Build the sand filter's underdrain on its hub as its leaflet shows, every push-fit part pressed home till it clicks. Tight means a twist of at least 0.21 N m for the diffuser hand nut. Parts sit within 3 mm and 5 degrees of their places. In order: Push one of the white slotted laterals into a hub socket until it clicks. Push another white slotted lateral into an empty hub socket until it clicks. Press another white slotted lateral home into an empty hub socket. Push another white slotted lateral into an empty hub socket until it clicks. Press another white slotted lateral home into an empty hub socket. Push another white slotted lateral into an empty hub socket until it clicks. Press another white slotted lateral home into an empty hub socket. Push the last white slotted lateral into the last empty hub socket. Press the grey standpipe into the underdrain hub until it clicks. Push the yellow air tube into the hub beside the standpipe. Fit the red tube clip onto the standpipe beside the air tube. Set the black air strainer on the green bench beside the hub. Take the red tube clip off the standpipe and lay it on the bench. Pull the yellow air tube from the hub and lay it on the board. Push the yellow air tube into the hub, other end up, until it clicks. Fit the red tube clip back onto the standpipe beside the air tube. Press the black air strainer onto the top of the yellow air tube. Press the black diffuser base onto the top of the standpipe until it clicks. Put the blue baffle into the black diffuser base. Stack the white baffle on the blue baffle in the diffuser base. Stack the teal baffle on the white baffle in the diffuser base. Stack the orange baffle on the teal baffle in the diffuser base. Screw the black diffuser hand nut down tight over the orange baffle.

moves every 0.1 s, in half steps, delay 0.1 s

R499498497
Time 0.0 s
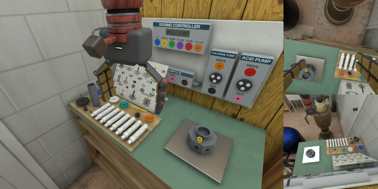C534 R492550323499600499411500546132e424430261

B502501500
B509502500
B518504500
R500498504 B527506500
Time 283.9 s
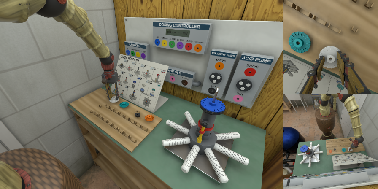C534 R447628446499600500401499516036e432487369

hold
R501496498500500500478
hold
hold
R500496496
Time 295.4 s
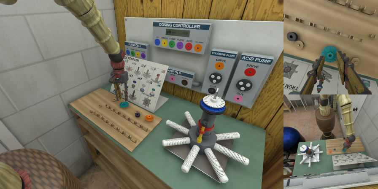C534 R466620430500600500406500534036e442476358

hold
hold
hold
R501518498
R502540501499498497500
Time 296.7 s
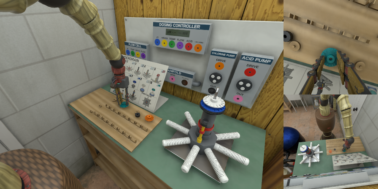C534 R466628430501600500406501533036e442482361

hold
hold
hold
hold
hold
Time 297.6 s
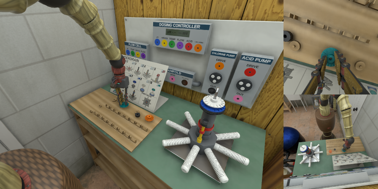C534 R466628430501600500406501533022e442482361

R501492498
R502480496
R510460489502502501500
R528438474502506501500
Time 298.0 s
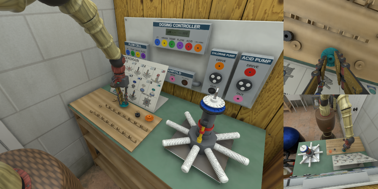C534 R467625430501600500406501534022e442479360

R552422454499512502500
R570416439499518502500
R582416429497520501500
R587418427498520499500
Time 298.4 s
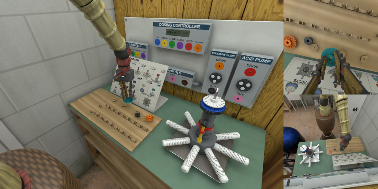C534 R479609419500600501410500543022e447467349

R590418426498520499500
R589422424498520499500
R590422422497520501500
R589422424498520499500
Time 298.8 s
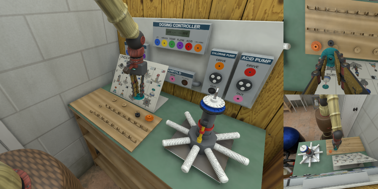C534 R497594405500600500417500555022e453457336

R591422424498522499500
R589422424498522499500
R591422424500520500500
R589422424500520500500
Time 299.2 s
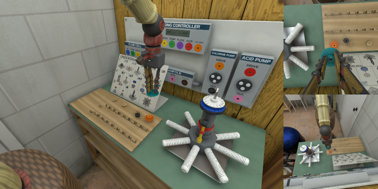C534 R515579390500600501426500567022e457450324

R591420424498520499500
R589422424498522499500
R588422425498522499500
R588422425498520499500
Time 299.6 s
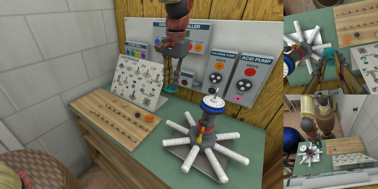C534 R533563375500600501436499577022e461446314

R588422425498520499500
R589424424498520499500
R586434424498520499500
R585444428498518499500
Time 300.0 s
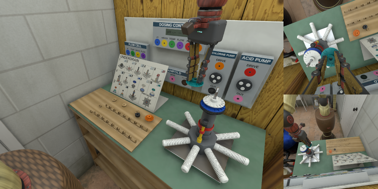C534 R552549360500600501447499585022e467445308

R567470442498516499500
R545496460498512499500
R520512478
R505506494501502498500
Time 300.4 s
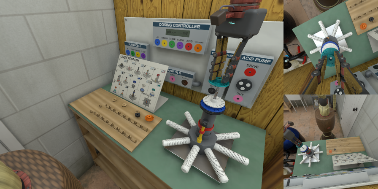C534 R563547351499600500455500589022e473447306

R498498499
hold
hold
hold
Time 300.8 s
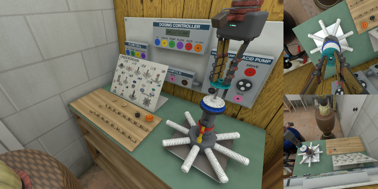C534 R563547351500600500455500589022e472447305

hold
R493496501
hold
R493496501
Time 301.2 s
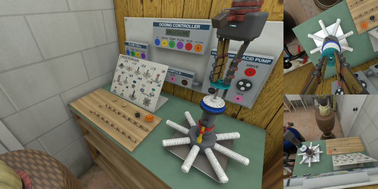C534 R563547351500600500455500589022e472447305

hold
hold
hold
R500506500499500502500
R501514503496498503500
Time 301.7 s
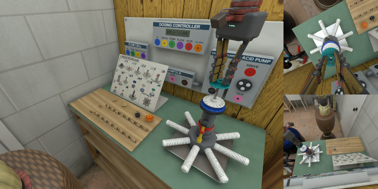C534 R563547352500600500455500589022e473448306

R499518502
R497512501500500500500
R496510498
R495508497
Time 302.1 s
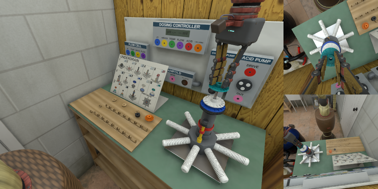C534 R563551352499600499455500589022e474449307

R496506498
hold
hold
hold
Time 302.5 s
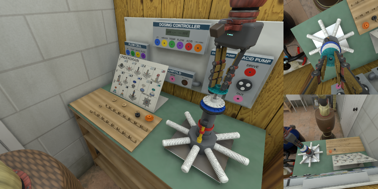C534 R563553352499600499455500589022e475450307

hold
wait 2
R496494498
hold
hold
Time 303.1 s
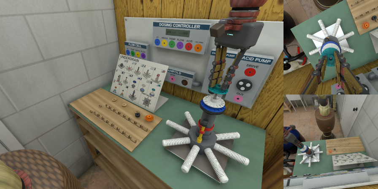C534 R563553352499600499455500589022e475450307

hold
R496512498
R496526498
R495538497
R496534498
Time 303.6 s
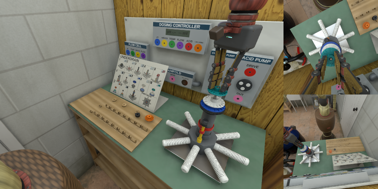C534 R563556352499600499455500589022e476451307

R496528498
R496518498
R496508500
hold
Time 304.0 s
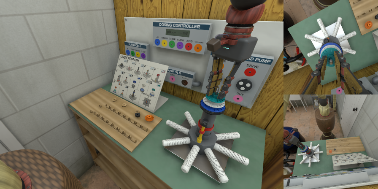C534 R563562352499600499455500589022e477452308

hold
R496498498
hold
R496498498500500500514
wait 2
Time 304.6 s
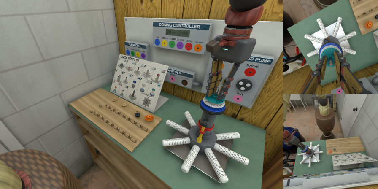C534 R563562352499600499455500589022e477452308

hold
hold
hold
hold
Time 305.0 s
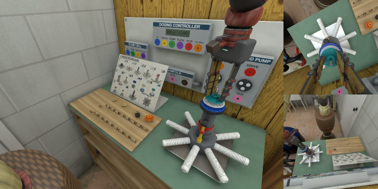C534 R563563352499600499455500589036e477452308

hold
R498488499
R498476499
R496458498
R495440497
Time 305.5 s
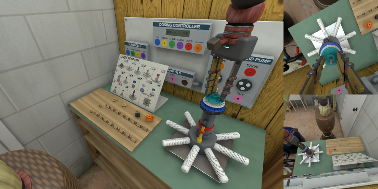C534 R563559352499600499455500589036e476451307

R485428508500498500500
R463420524500492500500
R440454544500488500500
R422516558500488500500
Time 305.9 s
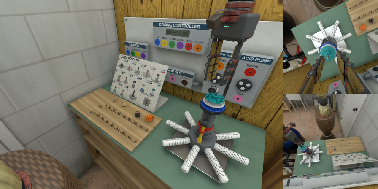C534 R557546356499600500451500587036e469446307

R416574561500486500500
R422596559500486500500
R428598556500486500500
R427600553502486501500
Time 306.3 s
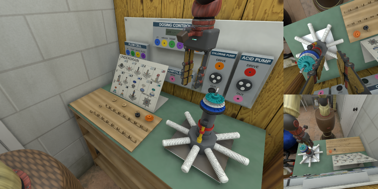C534 R542563369499600499443501582036e465448313

R424600554503484499500
R424600554503486499500
R426600555503486499500
R428600556502486501500
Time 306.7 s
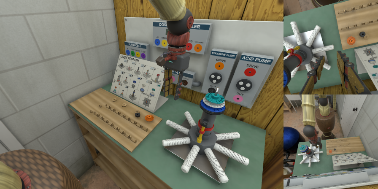C534 R527584380500600499435500576036e464453322

R427602553502484501500
R427602553502486501500
R431600549503486499500
R439596546503486499500
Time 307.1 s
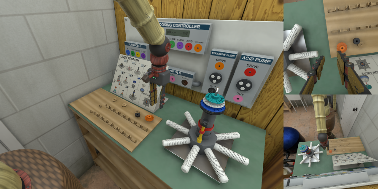C534 R513605391500600499427500569036e463463333

R454582535503488499500
R469562523503492499500
R486536511
R495514502
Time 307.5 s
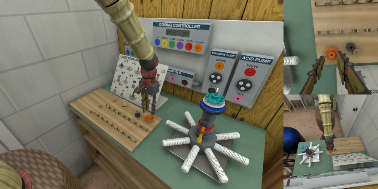C534 R506619396500600500423500564036e463470341

hold
hold
hold
hold
hold
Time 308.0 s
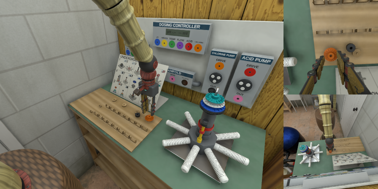C534 R506620396500600500423500564036e463471341

hold
R501498498
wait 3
R500518500499498502500
R501538503
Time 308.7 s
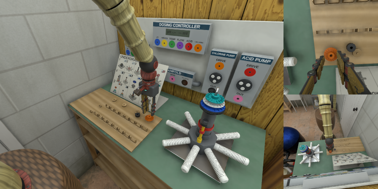C534 R506621396500600500423500564036e464472341

R501544503
R501528503
R497512496
hold
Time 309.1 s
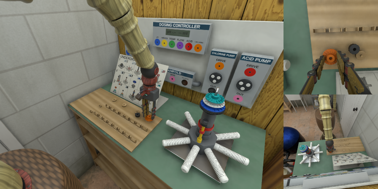C534 R506628397499600500423500564036e466477344

hold
hold
hold
R500496500500500500478
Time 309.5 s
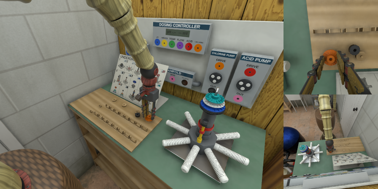C534 R506628397499600500423500564036e466477344

hold
hold
hold
R499498497
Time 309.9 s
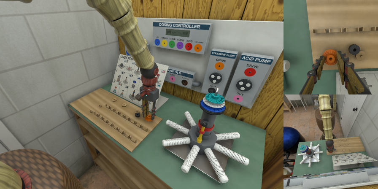C534 R506628397499600500423500564034e466477344

hold
hold
hold
hold
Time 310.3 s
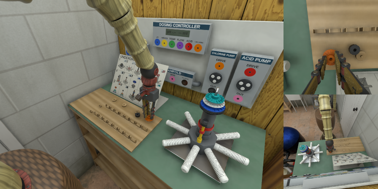C534 R506628397499600500423500564022e466477344

hold
R498490499
R499480497
R505458494500502500500
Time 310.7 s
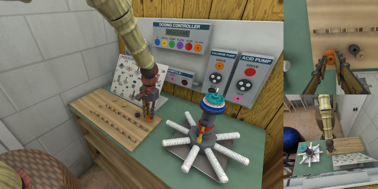C534 R506627397499600500423500564022e466476343

R517436484500504500500
R532416471500508500500
R547402459500510500500
R558396451498512499500
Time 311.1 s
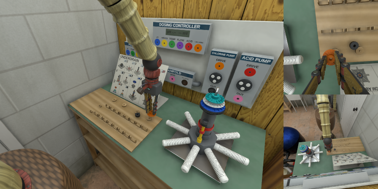C534 R512612392500600500426500567022e465466336

R561394448498514499500
R561396448497514501500
R564398447500514500500
R564398447498514499500
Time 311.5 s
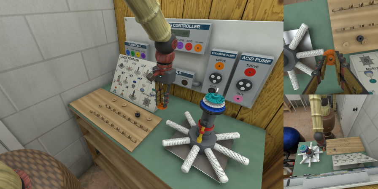C534 R525592382500600501433499574022e465456324

R563398444498514499500
R562396446497514501500
R562398446500514500500
R561398448500514500500
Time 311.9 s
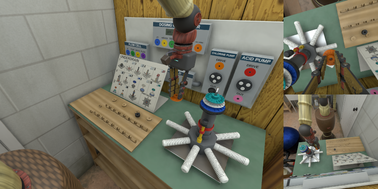C534 R538571371500600501440499580022e465449315

R561398445498514499500
R562398446498514499500
R565402445498514499500
R566416443498512499500
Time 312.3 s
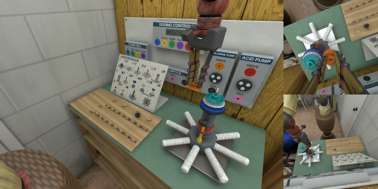C534 R551552360500600500448499586022e467446308

R566438443498512499500
R552472454500510500500
R528506474500508500500
R509522491
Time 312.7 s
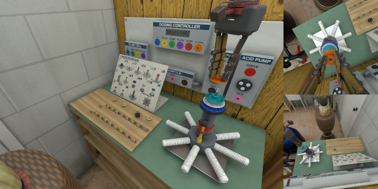C534 R563545351499600501454499589022e472447305

R498512499
R496500500
R495496497501500498500
hold
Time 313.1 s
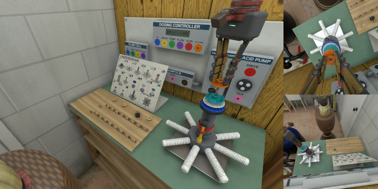C534 R563547351500600500455500589022e472447305

hold
hold
R497496501
hold
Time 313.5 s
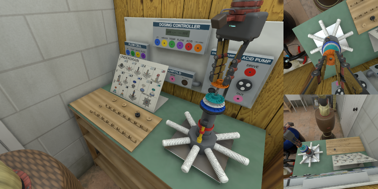C534 R563547351500600500455500589022e472447305

R495494502
hold
hold
hold
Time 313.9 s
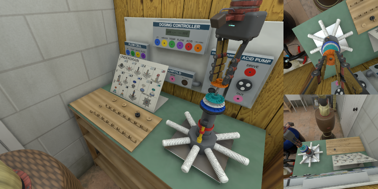C534 R563547352500600500455500589022e472447305

R498508499499500502500
R500518500498498504500
R500520500
R499512502
R496508500
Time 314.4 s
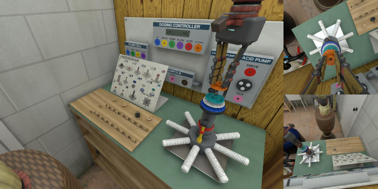C534 R563551352498600499454500589022e474449307

R495508497
R496506498
hold
hold
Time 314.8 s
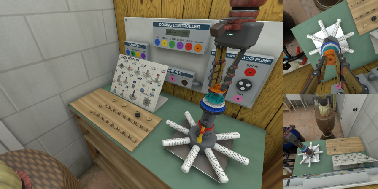C534 R563553352498600499454500589022e475450307

hold
hold
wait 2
R496496496
hold
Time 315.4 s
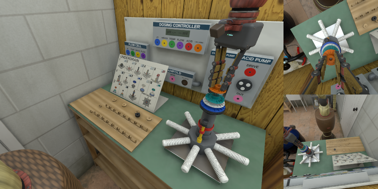C534 R563553352498600499454500589022e475450307

hold
hold
R496510498
R496524498
R495530497
